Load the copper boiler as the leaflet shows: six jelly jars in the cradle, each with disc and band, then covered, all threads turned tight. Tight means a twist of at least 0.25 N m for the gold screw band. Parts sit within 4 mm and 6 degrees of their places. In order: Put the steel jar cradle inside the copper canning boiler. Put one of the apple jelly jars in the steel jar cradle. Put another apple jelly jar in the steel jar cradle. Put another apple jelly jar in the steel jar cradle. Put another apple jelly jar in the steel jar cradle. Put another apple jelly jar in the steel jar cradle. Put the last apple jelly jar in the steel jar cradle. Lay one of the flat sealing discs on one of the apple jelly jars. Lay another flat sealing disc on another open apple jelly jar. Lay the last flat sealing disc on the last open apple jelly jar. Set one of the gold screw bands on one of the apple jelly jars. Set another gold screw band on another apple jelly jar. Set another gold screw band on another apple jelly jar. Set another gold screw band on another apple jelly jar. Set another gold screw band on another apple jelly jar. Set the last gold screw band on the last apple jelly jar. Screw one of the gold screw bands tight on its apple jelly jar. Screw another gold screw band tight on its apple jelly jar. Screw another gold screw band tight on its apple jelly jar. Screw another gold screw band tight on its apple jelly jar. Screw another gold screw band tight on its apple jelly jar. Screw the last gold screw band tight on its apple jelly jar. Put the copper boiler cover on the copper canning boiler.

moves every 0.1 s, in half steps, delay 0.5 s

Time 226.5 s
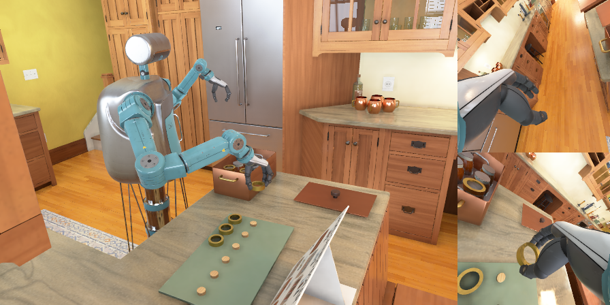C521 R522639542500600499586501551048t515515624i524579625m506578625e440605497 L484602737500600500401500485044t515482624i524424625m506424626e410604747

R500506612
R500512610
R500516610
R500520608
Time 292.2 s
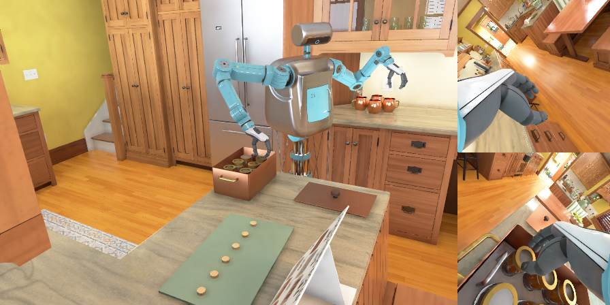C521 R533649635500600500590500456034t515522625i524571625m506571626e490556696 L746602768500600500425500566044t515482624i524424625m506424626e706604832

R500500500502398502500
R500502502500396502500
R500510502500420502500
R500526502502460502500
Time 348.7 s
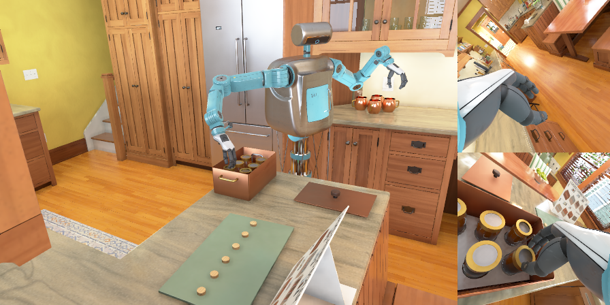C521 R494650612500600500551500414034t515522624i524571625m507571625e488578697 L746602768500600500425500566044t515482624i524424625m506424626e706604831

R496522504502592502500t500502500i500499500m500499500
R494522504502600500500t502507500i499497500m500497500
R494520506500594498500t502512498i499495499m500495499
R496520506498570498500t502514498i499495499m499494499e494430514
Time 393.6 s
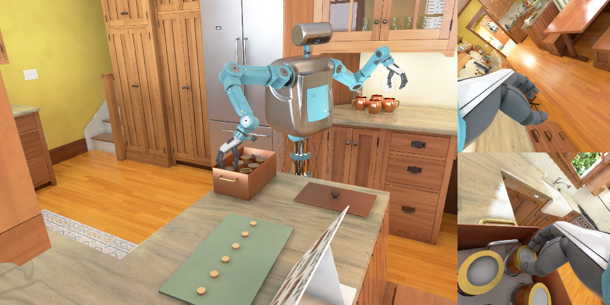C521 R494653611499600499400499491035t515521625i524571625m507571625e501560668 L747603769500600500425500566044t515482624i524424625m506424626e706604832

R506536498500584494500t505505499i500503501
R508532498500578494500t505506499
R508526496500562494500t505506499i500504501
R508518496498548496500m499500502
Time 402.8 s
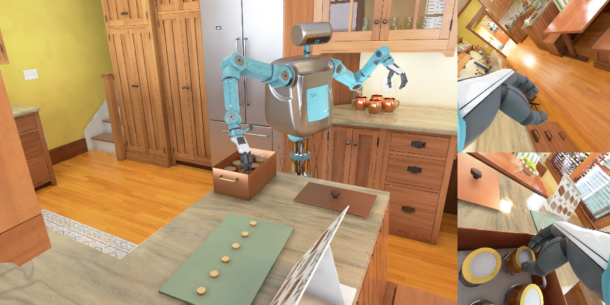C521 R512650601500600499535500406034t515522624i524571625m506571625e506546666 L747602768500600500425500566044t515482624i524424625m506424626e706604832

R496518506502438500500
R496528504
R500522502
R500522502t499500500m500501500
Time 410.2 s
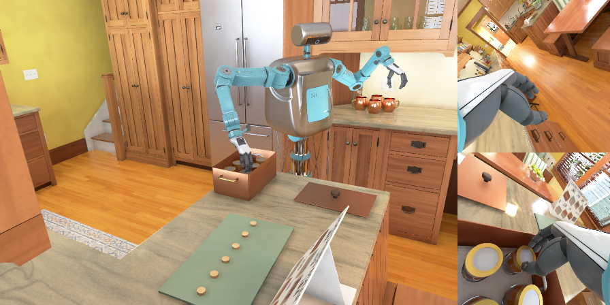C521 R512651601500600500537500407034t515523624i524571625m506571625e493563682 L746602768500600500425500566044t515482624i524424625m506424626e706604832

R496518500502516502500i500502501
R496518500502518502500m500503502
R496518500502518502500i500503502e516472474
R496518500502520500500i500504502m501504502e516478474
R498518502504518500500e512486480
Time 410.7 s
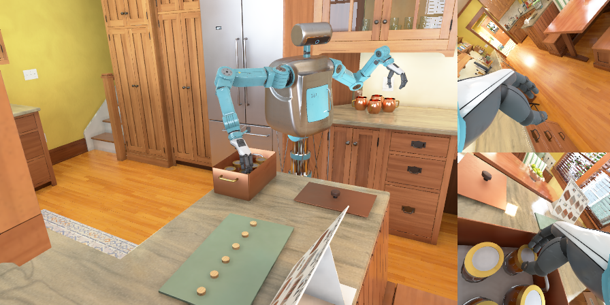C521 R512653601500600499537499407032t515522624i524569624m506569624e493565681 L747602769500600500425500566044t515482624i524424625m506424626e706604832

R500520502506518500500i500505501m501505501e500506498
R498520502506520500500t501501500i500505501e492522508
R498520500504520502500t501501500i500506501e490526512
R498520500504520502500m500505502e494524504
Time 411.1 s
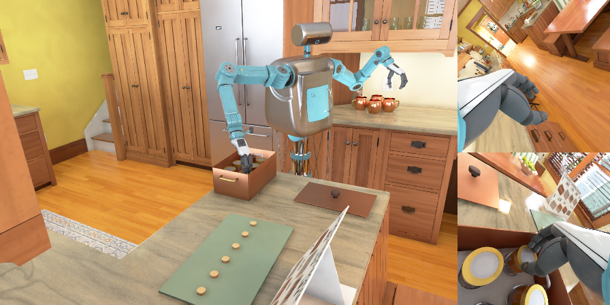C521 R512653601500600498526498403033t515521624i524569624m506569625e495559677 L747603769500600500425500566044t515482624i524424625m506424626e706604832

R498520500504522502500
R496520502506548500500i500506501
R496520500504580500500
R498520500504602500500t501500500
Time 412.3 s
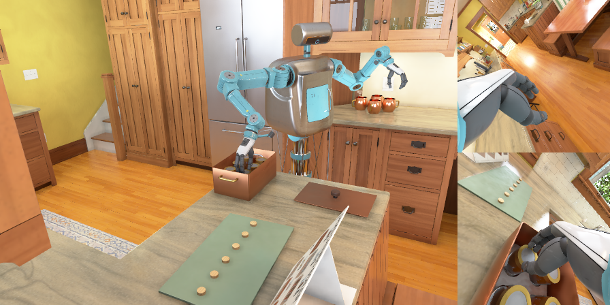C521 R512653601500600497420499440033t515523624i524570626m506572625e499570669 L747603769500600500425500566044t515482624i524424625m506424626e706604832

R496534508504542496500i500507502m500499502
R496534508504556496500t501499501m499498502
R500534506502572494500m498496502
R506534500500582492500t500501500i500503501m498493501
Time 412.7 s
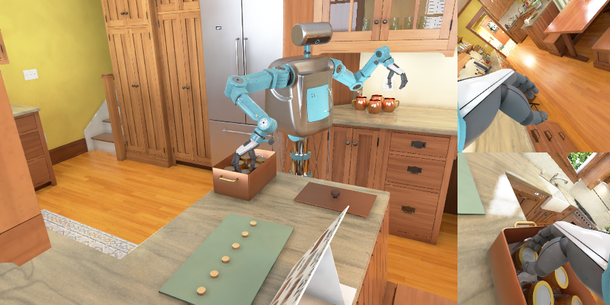C521 R512653601499600498400499497035t515523624i524571625m507575625e506573659 L747603769500600500425500566044t515482624i524424625m506424626e706604832

R512530496500584492500t500501499m498489499
R512524496498570490500i499500500m497487499
R512518496496552490500i499499500m497485498e528506481
R512510494496544490500i499498500m497483497e524502486
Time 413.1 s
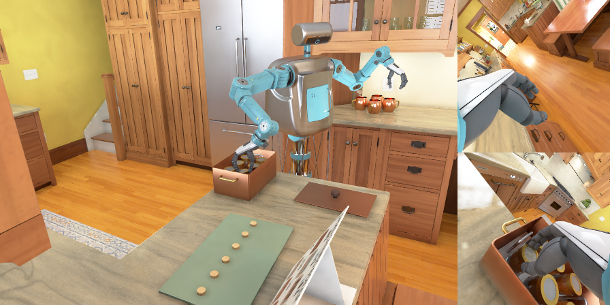C521 R510653602496600499408497539041t515521625i524575626m508580627e513576652 L747603769500600500425500566044t515482624i524424625m506424626e706604831

R512504492494540492500m498482496e516508490
R506506496496528494500i500498499m499486497e508508494
R502506498i500498499
R498502500498504498500t500504500i500497499m501501500
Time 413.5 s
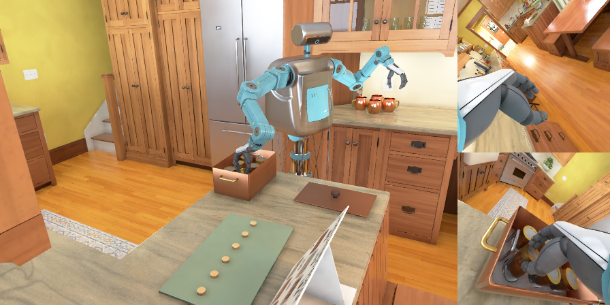C521 R510653602496600502437496577041t515522624i525576626m508582628e520579647 L747603769500600500425500566044t515482624i524424625m506424626e706604831

Rt500505500m501507501
Ri500496500m501508502
Rt500506500m501506501
R500498500t501506499
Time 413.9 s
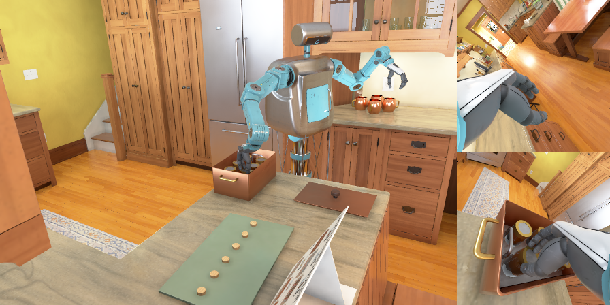C521 R512653602499600501459499591036t515519624i524574626m505565624e525580644 L747602768500600500425500566044t515482624i524424625m506424626e706604832

R500492500i499495499
R500482500
R500472500t500504499i499496499
R500476500t500499500i500501500
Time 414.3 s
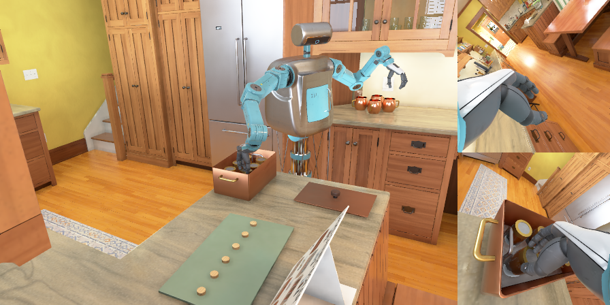C521 R511653602500600500461500592036t515520625i524574626m506568625e525580644 L747602768500600500425500566044t515482624i524424625m506424626e706604832

Rt499497500
R500498500
Ri500501500
hold
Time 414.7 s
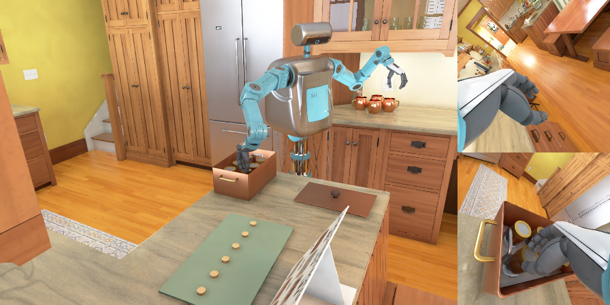C521 R511651602500600500461500592031t516525624i524570625m507571625e523579645 L746602768500600500425500566044t515482624i524424625m506424626e706604832

R500502500500496500500
R504508498500482500500
R506512496500468500500
R504508496500462500500
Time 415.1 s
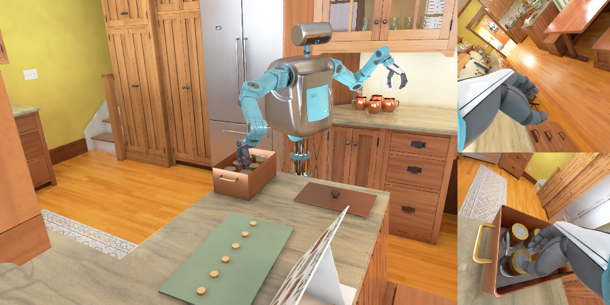C521 R511648602500600500461500592033t515523624i524570625m507571625e522577646 L746602768500600500425500566044t515482624i524424625m506424626e706604832

R500506498500464500500
R500516500500478500500
R500526500
R500520500
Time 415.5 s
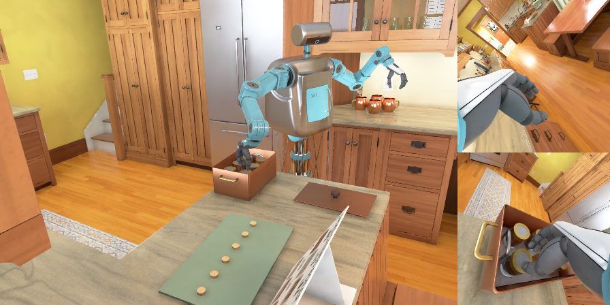C521 R512649601500600500453500588034t515523624i524571625m507572625e522577646 L746602768500600500425500566044t515482624i524424625m506424626e706604832

hold
hold
Ri500501500
Rt500500501
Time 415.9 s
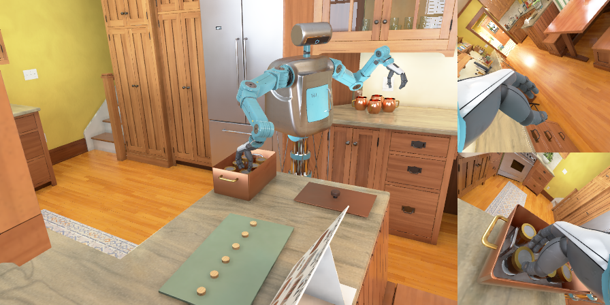C521 R512652601500600500436500577034t515522624i524571625m507572625e520577647 L746602768500600500425500566044t515482624i524424625m506424626e706604832

R500488500i500501501
R500462500t501498501i500502501m500501501
R510440498500492500500t500493500i500507500m500507500
R524434494500482500500t500490500i500509500m500509500
R540450491500472500500
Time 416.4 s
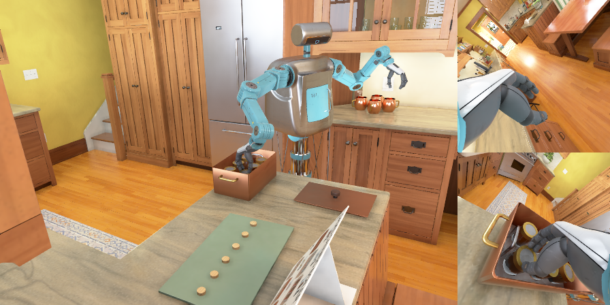C521 R512653601500600500436500577034t515522624i524571625m507572625e520578647 L746602768500600500425500566044t515482624i524424625m506424626e706604832

R548476489500464500500m500504500
R540494491500470500500
hold
hold
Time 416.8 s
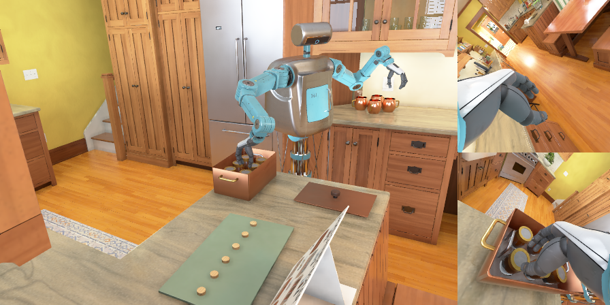C521 R513644601500600500433500574042t515519625i524576626m507576626e518576648 L746602768500600500425500566044t515482624i524424625m506424626e706604831

hold
hold
R494502504500490500500t500498500i500503500m500503500
R486504508500480500500t500497500i500504500m500504500
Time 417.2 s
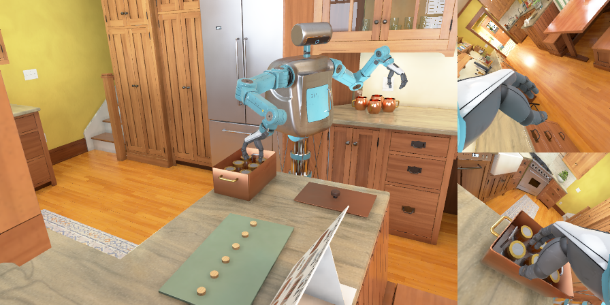C521 R522639599500600500419500559054t515512625i524581626m507581625e517574649 L746602768500600500425500566044t515482624i524424625m506424626e706604832

R478506512500472500500
R474508511500466500500
R472508513500462500500
R472508513500462500500
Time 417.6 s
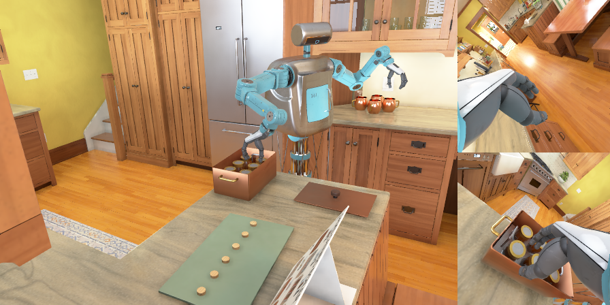C521 R521639599500600500419500558054t515512625i524581626m507581625e517574649 L746602768500600500425500566044t515482624i524424625m506424626e706604832

R470508513500462500500
R470508513500462500500
R470508513500462500500
R472508513500462500500e465498543
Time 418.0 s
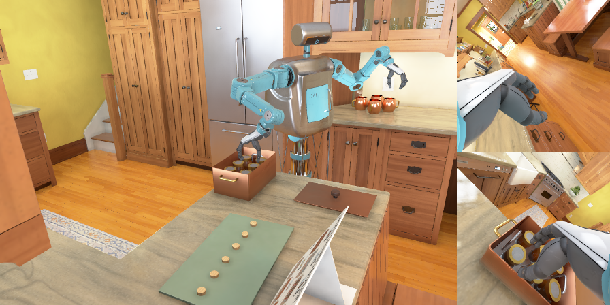C521 R517641601500600500408500539060t515510625i524585626m507585625e512573653 L746602768500600500425500566044t515482624i524424625m506424626e706604832

R472508513500462500500e465500545
R472508513500462500500e467498549
R470508513500462498500
R470510513500462500500
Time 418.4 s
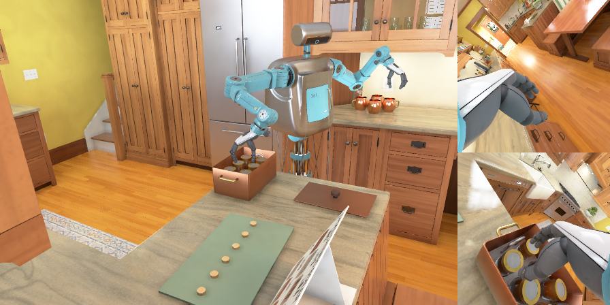C521 R511642604500600500401500512061t515510625i524585626m507585625e504572661 L746602768500600500425500566044t515482624i524424625m506424626e706604832

R472508513500460500500
R472508513500460500500
R472508513500462500500
R472506513498466500500
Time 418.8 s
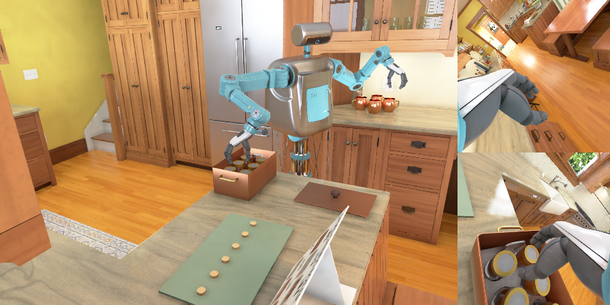C521 R504644607500600500402500481061t515509625i524585626m507585625e496571673 L746602768500600500425500566044t515482624i524424625m506424626e706604832

R478504510498472498500
R484504508500480498500
R492502504500490500500
hold
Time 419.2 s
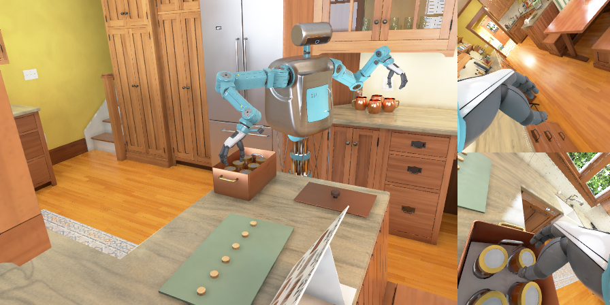C521 R498646610500600500411500454061t515509625i524585626m507585625e492569683 L746602768500600500425500566044t515482624i524424625m506424626e706604832

hold
R500522500
R500544498
R500548496e506516478
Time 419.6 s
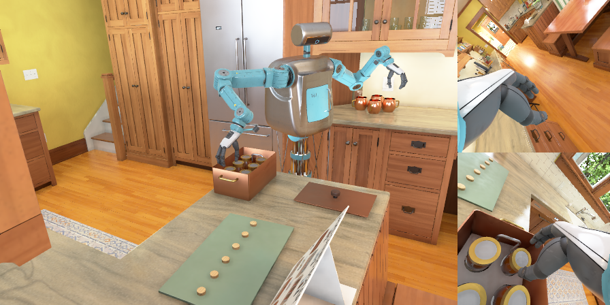C521 R494647612500600500419500441061t515509625i524585626m507585625e490567688 L746602768500600500425500566044t515482624i524424625m506424626e706604832

R500538498e504514486
R500522500
hold
hold
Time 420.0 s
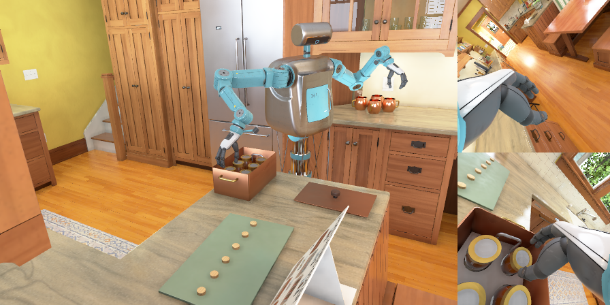C521 R494650612500600500420500441061t515509625i524585626m507585625e490567688 L746602768500600500425500566044t515482624i524424625m506424626e706604831

Rt500502500i500499500m500497500
Rt500504500i500497500m500495500
Rm500495500
Rt500504500i500496500m500495500
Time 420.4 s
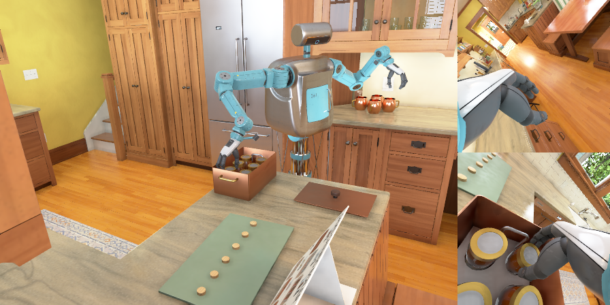C521 R494657611500600500420500441061t515509625i524585626m507585625e491570685 L746602768500600500425500566044t515482624i524424625m506424626e706604831

Rt500499500i500496500m500495500
Ri500495500m500495500
Ri500495500m500500499
Ri500494500m500501500
R502500500i500499500m500499500
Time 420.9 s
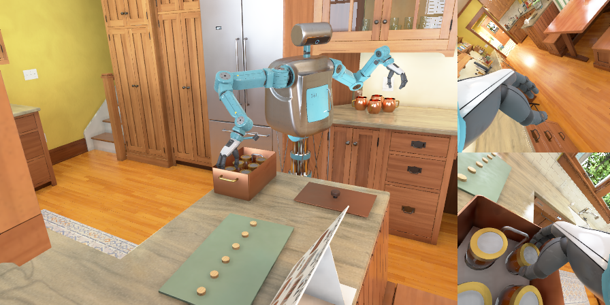C521 R494657611500600500420500441054t515512625i524582626m507580625e491570685 L746602768500600500425500566044t515482624i524424625m506424626e706604832

Rt501506499i500498499m500496499
Rt501512499i499496499m500493499
Rt501514499i499493499m500493499
Rt501513499
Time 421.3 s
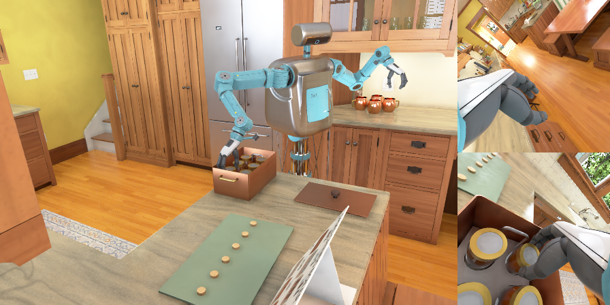C521 R494657611500600500420500441052t515511625i524577626m507578625e491570685 L746602768500600500425500566044t515482624i524424625m506424626e706604831

R498498502t501514498i500492499m499492498
R496498504
hold
R498500502t501510499i499494499m500494499
R500500502t500504500i500498500m500498500
Rt500499500i500501500m500501500
Ri500502500m500502500
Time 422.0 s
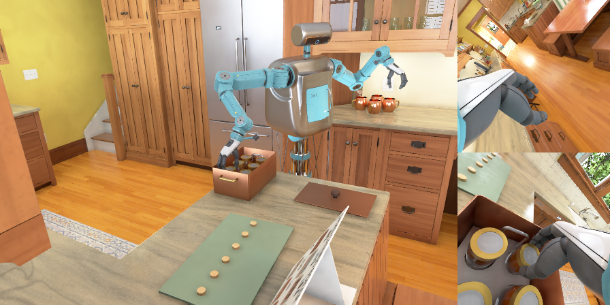C521 R494657612500600500420500441049t515513624i524576626m507576625e491570685 L746602768500600500425500566044t515482624i524424625m506424626e706604832

Rt500498500i500502500m500502500
Rt500498500i500502500m500502500
Rt500496500i500506500m500506500
Rt500498500
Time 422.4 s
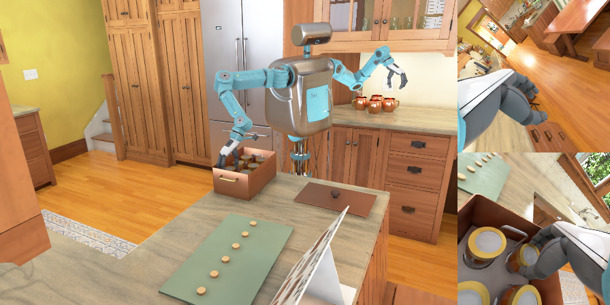C521 R494657612500600500420500441050t515512624i524576626m506576626e491570685 L746602768500600500425500566044t515482624i524424625m506424626e706604832

Rt500501500
hold
R500496500
R500478500
R500458500
R500450500
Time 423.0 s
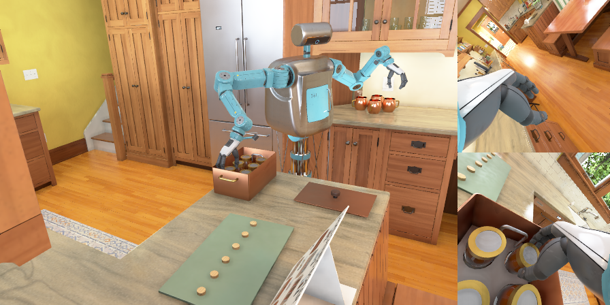C521 R494657612500600500420500441060t515508624i524583626m506582626e491570685 L746602768500600500425500566044t515482624i524424625m506424626e706604832

R500456500
R500474500
R500490500502500500500
hold
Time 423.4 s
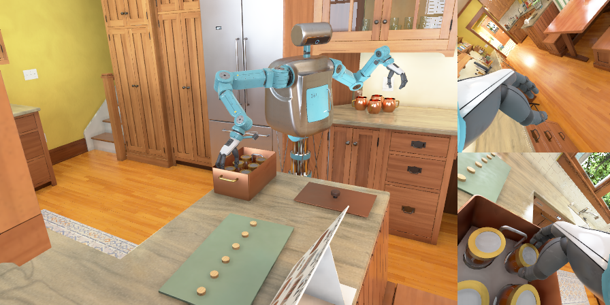C521 R494655612500600500420500441059t515510624i524584626m506584626e491569686 L746602768500600500425500566044t515482624i524424625m506424626e706604832

hold
hold
R500474500
R504448498t500503500i500498500m500498500
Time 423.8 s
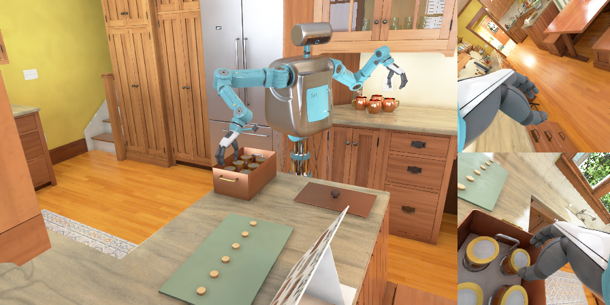C521 R494646612500600500420500441059t515510624i524584626m506584626e490567690 L746602768500600500425500566044t515482624i524424625m506424626e706604832

R528436493500496500500t500504500i499499500e498496508
R558442483500490500500t500508500i499497500m500496500e502502490
R586464476500486500500t500501500i500499500m500499500
R605490470500484500500i500499500
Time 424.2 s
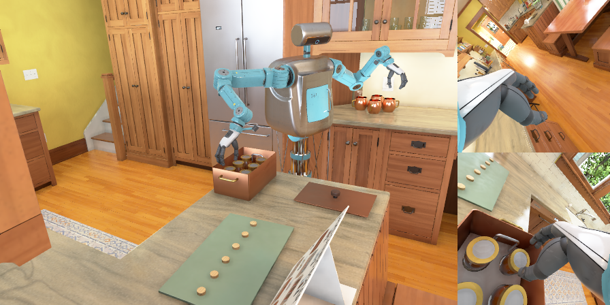C521 R494646612500600500420500441059t515510624i524584626m506584626e490567689 L746602768500600500425500566044t515482624i524424625m506424626e706604832

R611502468500484500500
R611506470500482500500t500498500
R611508470500482500500
R611508468500482500500
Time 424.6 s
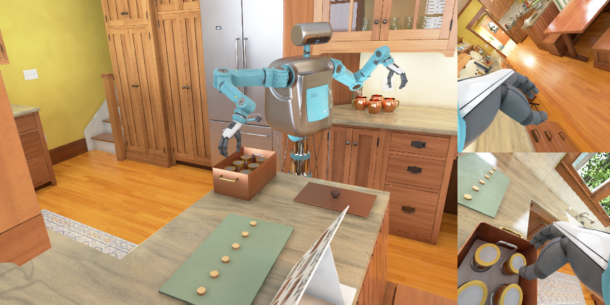C521 R500634610500600500422500438054t515514624i524583626m506582626e490566690 L746602768500600500425500566044t515482624i524424625m506424626e706604832

R611512468500482500500
R609516470500482498500
R609520470500484498500
R607524470500484500500
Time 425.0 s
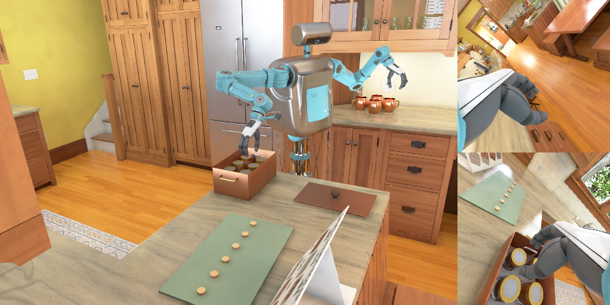C521 R522633604500600500430500429054t515513624i524582626m506581626e494568677 L746602768500600500425500566044t515482624i524424625m506424626e706604832

R607528470500482500500
R607530470500482500500
R605534472498484500500e577516447
R605538472498484500500
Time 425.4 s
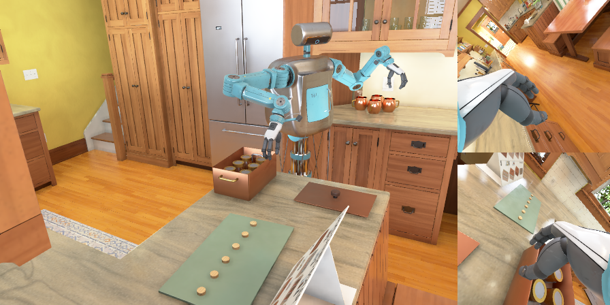C521 R545636597500600500439500420054t515512624i524582626m506581626e504571662 L746602768500600500425500566044t515482624i524424625m506424626e706604832

R605536470498484498500
R603540472500484498500
R601538472500484500500
R595536474500484500500
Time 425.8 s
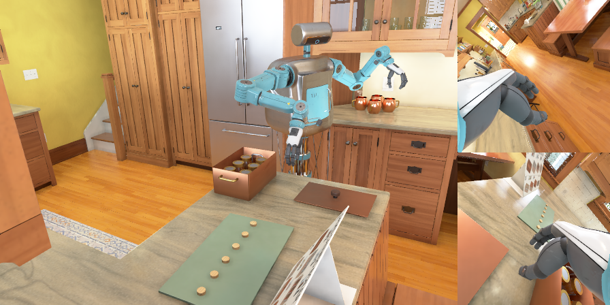C521 R568641591500600501450500414054t515512624i524582626m506581626e518576648 L746602768500600500425500566044t515482624i524424625m506424626e706604832

R576528479498488498500
R552520487498490498500
R526512493
hold
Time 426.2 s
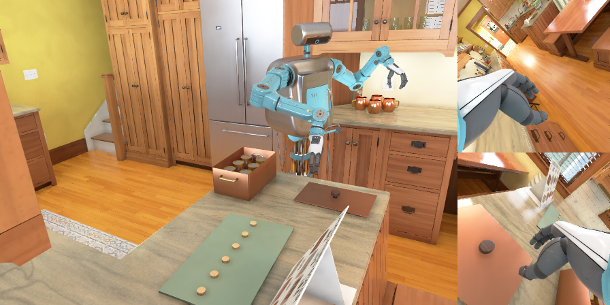C521 R589649584500600500460500409054t515512624i524582626m506581626e536580639 L746602768500600500425500566044t515482624i524424625m506424626e706604832

hold
hold
hold
R500522492
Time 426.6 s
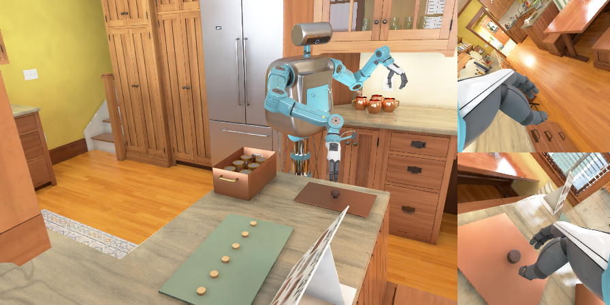C521 R606656580500600500468500405054t515512624i524582626m506581626e551585636 L747602768500600500425500566044t515482624i524424625m506424626e706604832

R498546486
R498562486e524524502
R498562488e526524503
R500556494
R500544498
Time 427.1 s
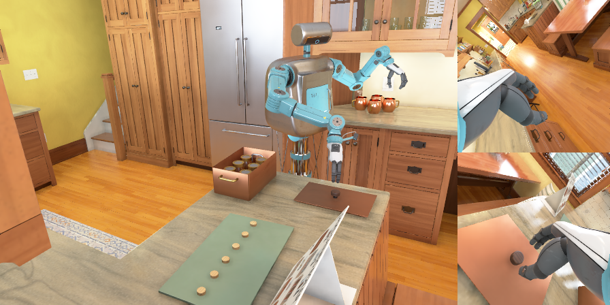C521 R607656580500600500469500405054t515512624i524582626m506581626e552585636 L746602768500600500425500566044t515482624i524424625m506424626e706604832

R498526498
hold
hold
Rt500503500i500497500m500497500
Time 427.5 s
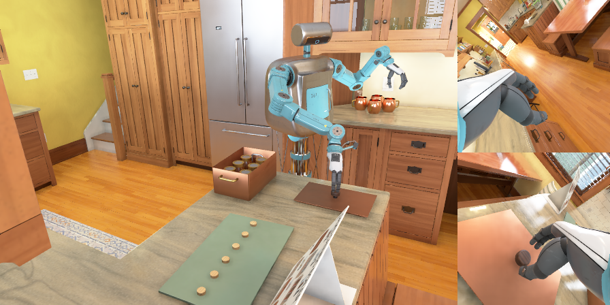C521 R606669577500600500469500405054t515512624i524582626m506581626e558591636 L746602768500600500425500566044t515482624i524424625m506424626e706604832

Rt500505500i500495500m500495500
Ri500495500m500495500
Rt500504500i500495500m500494500
Rt500504500i500494500m500495500
